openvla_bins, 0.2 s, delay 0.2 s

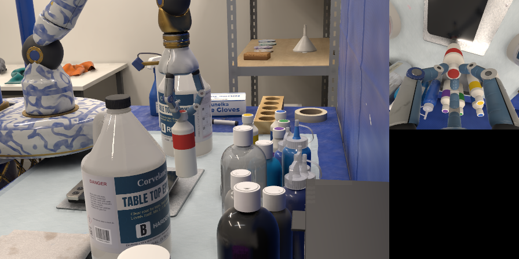R -31 -43 1164, 6 96 29, 49 -28 83, 21, tips 0 -20 146, 15 10 145, -16 10 145. Base. Camera 503, -5 -95 -29

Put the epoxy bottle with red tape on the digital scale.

90 129 133 129 142 134 12 128 128 128 128 128 128 128 127 128 128 128 128
